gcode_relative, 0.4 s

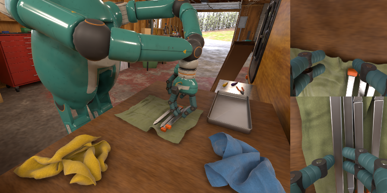R 504 10 837, 0 0 -100, -100 9 0, 9, tips 0 -14 145, 12 13 147, -12 12 147. L 428 150 855, -21 0 -98, 98 -3 -21, 40, tips 0 29 145, 12 -28 147, -12 -28 147. Base. Camera 655 -511 1138, -47 78 -41, 85 53 3

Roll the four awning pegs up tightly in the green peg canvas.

T1 G91 G1 X-16.9 Y-0.6 Z-0.3 A0.0 B0.1 C0.8 S0.0
T2 G91 G1 X0.0 Y0.0 Z0.0 A0.0 B0.0 C0.0 S39.3
